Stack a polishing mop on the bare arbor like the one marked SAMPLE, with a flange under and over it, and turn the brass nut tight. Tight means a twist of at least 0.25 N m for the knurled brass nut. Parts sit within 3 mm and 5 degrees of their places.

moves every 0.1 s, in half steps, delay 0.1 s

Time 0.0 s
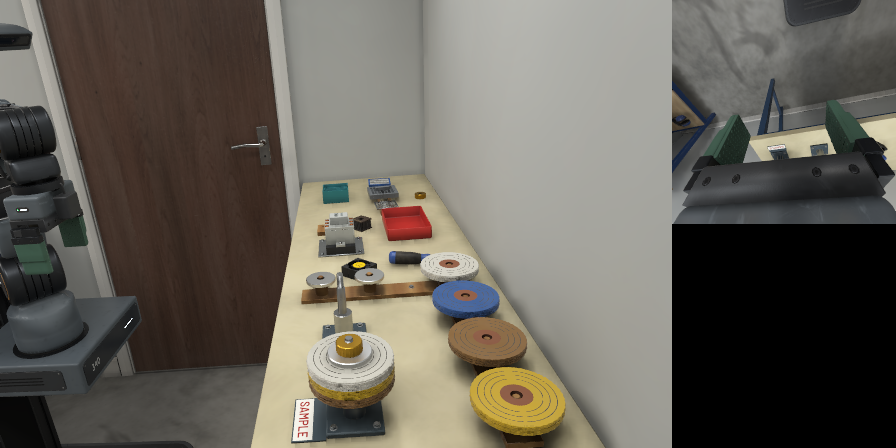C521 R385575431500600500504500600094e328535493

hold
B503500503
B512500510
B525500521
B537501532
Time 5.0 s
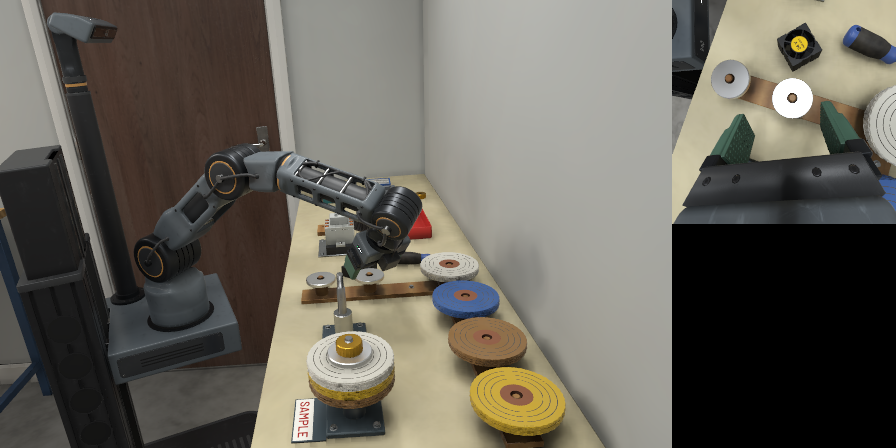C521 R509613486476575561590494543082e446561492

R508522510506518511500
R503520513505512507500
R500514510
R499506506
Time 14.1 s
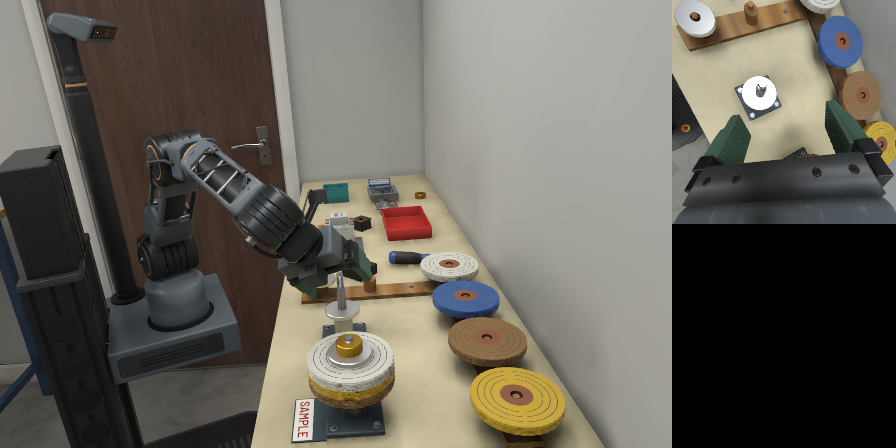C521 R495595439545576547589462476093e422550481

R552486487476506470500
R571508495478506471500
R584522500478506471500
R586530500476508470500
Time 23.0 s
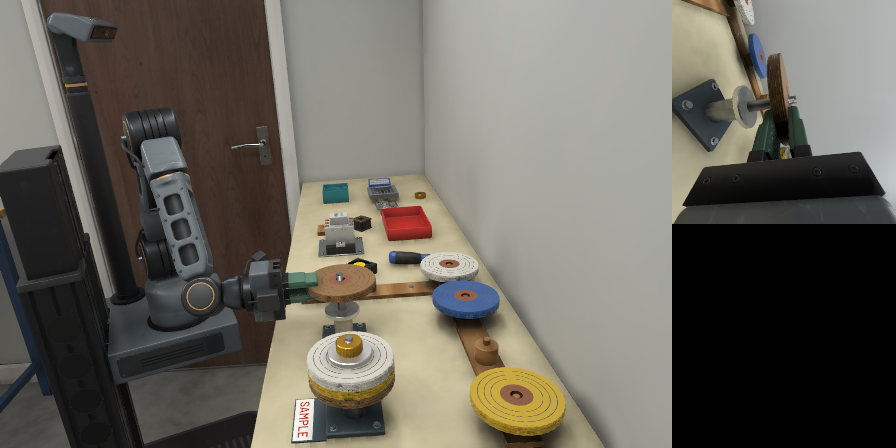C521 R484605451599499511499400500014e407540493

R502544500
R502538500
R500532500
R500522500
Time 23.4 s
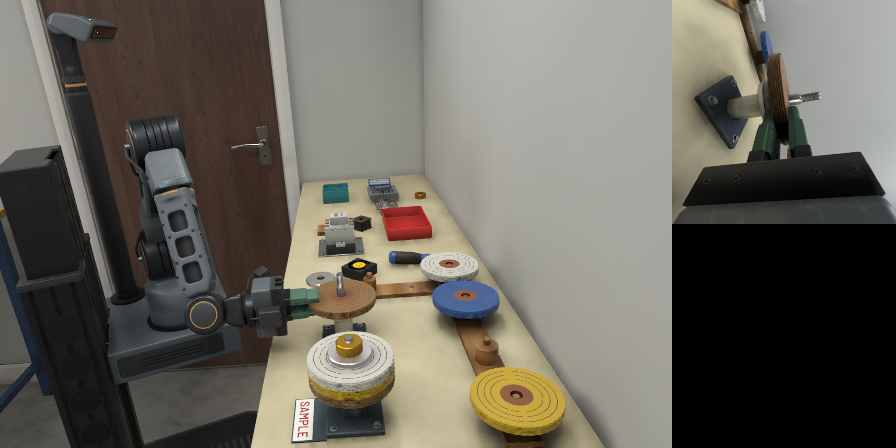C521 R484613451599499511499400500014e411543487

R500512500500500500512
hold
hold
hold
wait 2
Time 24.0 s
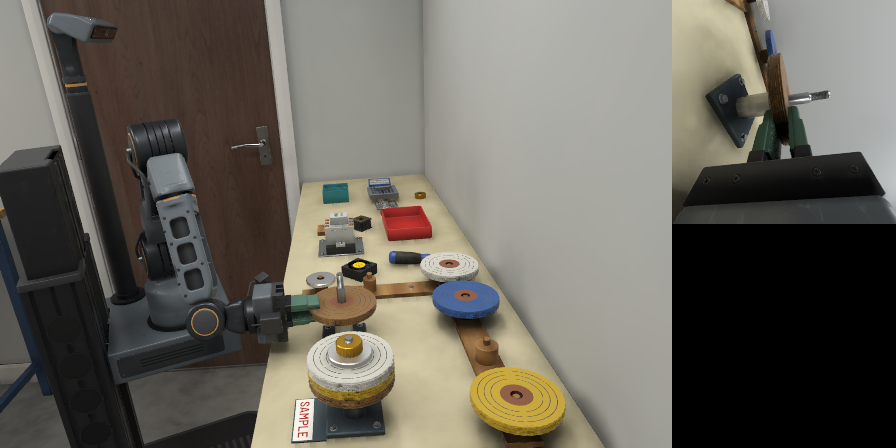C521 R484616451599499511499400500014e412545484

hold
hold
hold
hold
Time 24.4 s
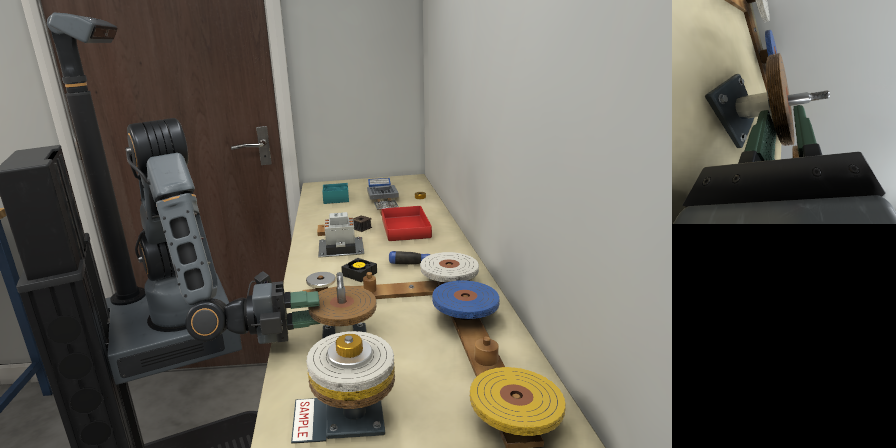C521 R484615451599499511499400500026e412545485

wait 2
R494500499
R486500499
R474500496
R464500496
R458498495500500502500
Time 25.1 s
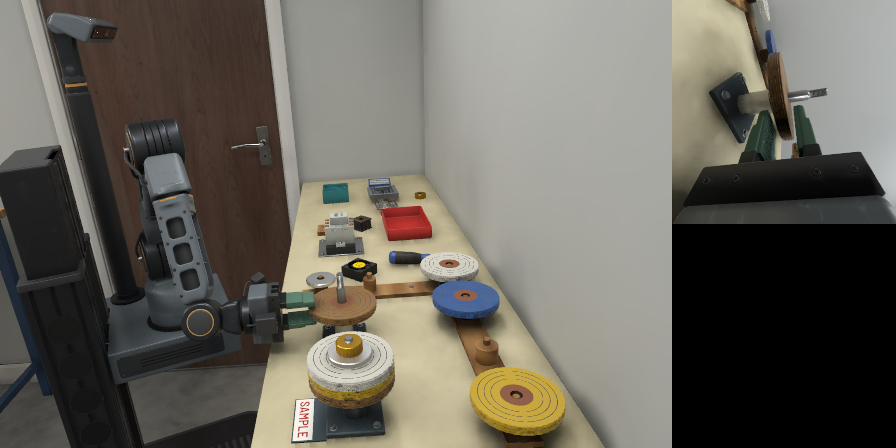C521 R482615451599499511499400500026e411544484

R459492491497500503500
R470478485494504507500
R486462479489508512540
R504438472484514517540
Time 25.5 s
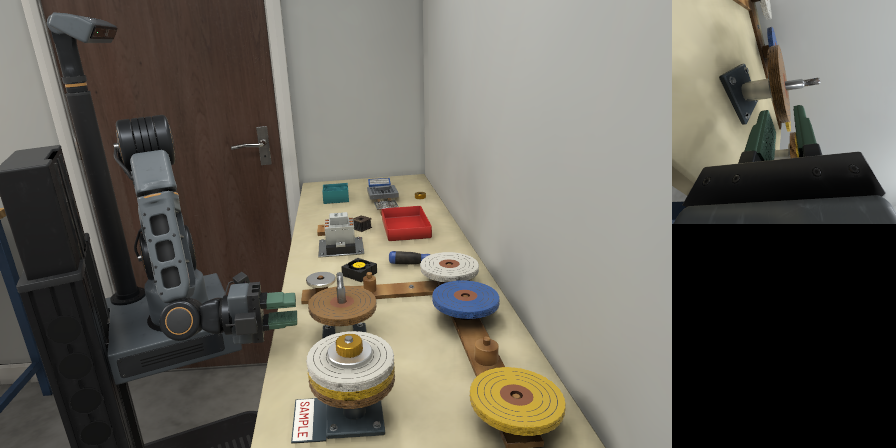C521 R474614449600502510502400502026e406542487

R514418464481520520540
R512404466482526519540
R509402467482528515540
R517416467489528512540
